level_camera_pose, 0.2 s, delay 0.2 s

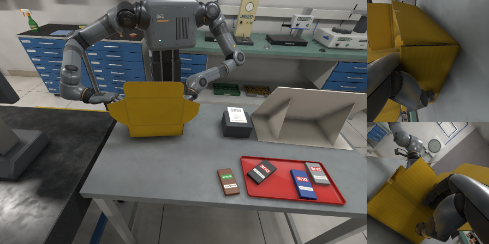R -257 481 596, 53 84 -16, 85 -52 7, 35, tips 17 20 124, 26 69 124, 6 74 124, -15 74 121. L 6 555 615, 12 71 -70, 99 1 17, 4, tips 16 -40 122, 25 -60 123, 6 -61 124, -14 -61 121. Base. Camera 584, 2 66 75, 100 -3 0
R436620399553584484585448507035t500500500i500500500m500500500r500500500 L502639404512571430599501517004t500500500i500500500m500500500r500500500 B500500500

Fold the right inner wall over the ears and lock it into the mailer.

R442627400555581480584445507040t499500500i501509501 L502640403512568428599500517000t504471485i499513495m500507498r500504499
